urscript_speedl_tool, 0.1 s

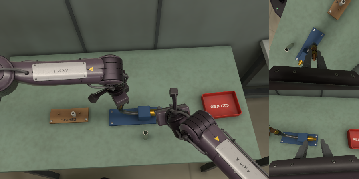R 100 836 316, -12 82 56, 98 -1 21, 37. L -82 852 353, 0 100 0, -48 0 88, 13. Base. Camera 1052, -2 90 43, 100 2 0

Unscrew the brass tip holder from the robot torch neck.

speedl(in_tool([0.000, 0.000, 0.000, 0.00, 0.00, 0.00]), a=5) # right
rq_move(170) # right
speedl(in_tool([-0.004, 0.003, 0.004, 0.00, 0.01, -2.01]), a=5) # left
rq_move(255) # left
set_base([0.000, 0.000, 0.00])
